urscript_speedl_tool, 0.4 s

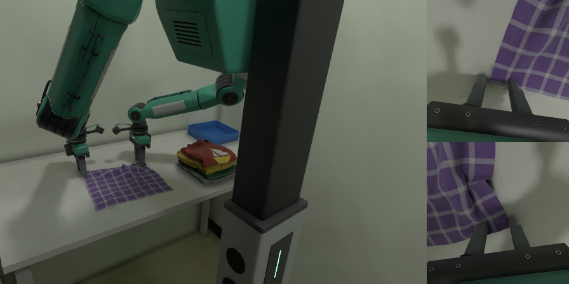R -261 581 1133, 1 100 0, -58 1 82, 38. L -456 584 1017, 5 100 4, 59 0 -81, 38. Base. Camera 603, 3 38 92, 100 -9 0

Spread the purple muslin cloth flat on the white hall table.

speedl(in_tool([-0.001, 0.001, 0.012, 0.00, 0.00, 0.00]), a=5) # right
rq_move(167) # right
speedl(in_tool([-0.001, 0.000, 0.013, 0.00, 0.00, 0.00]), a=5) # left
rq_move(167) # left
set_base([0.000, 0.000, 0.000])
